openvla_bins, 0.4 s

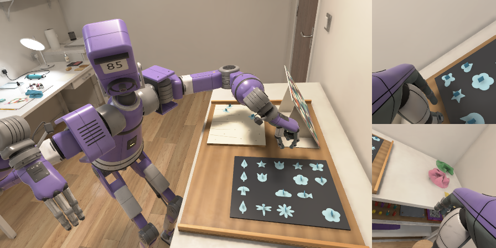R -297 203 616, 13 83 55, 74 29 -61, 96, tips 15 -12 123, 21 106 124, 4 106 125, -13 107 122. L 381 82 929, 18 84 52, -96 5 26, 7, tips 15 -31 125, 16 -63 125, 6 -44 74, -10 -41 65. Camera 1587, -13 -82 -55

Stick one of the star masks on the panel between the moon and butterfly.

128 128 128 128 128 128 255 128 128 128 128 128 128 128 128 128 128 128 128 148 147 102 128 114 117 18 128 128 128 128 128 128 128 128 128 128 128 128
